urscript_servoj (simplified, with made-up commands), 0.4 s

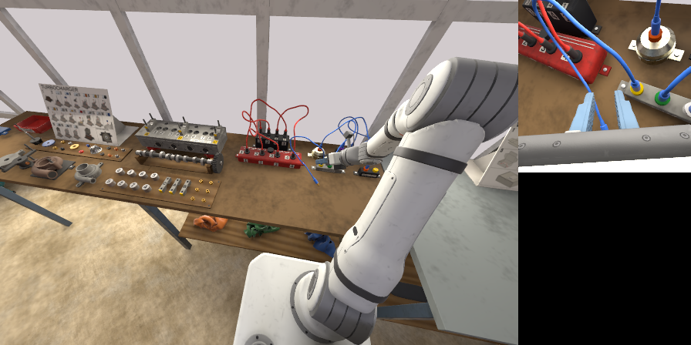R joints 18 28 119 74 41 -105, 589 -23 97, 44 52 -73, 50 -82 -28, 26. Torso joints 495. Base. Head 10 50. Camera -1 163 672, 63 11 -77, 17 -98 0
servoj([0.3095, 0.4865, 2.0821, 1.2911, 0.7103, -1.8400])
rq_move(194)
set_torso([0.495])
set_base([0.000, 0.000, 0.0000])
set_head([0.1750, 0.8723])

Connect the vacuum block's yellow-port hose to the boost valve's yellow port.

servoj([0.1757, 0.5787, 1.7952, 0.5249, 0.9869, -1.1552])
set_head([0.1734, 0.8723])
